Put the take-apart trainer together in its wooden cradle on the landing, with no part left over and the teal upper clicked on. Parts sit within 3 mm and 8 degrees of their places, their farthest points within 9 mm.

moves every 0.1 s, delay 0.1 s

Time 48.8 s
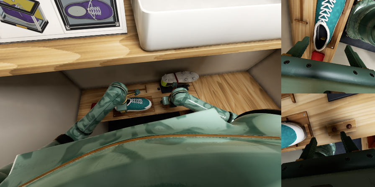C562 R545654314497596529599500513064e606594256 L473634303497598521514522403097e424606246

hold
hold
hold
hold
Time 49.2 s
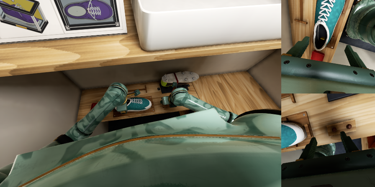C562 R545654314497596529599500513064e606594256 L474634302497598521513521403097e425606246

hold
hold
hold
hold
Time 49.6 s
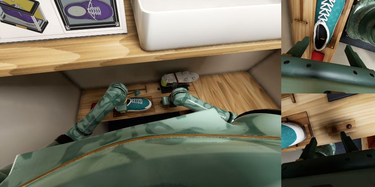C562 R545654314497596529599500513064e606594256 L474634302497598521513521403097e425606246

done
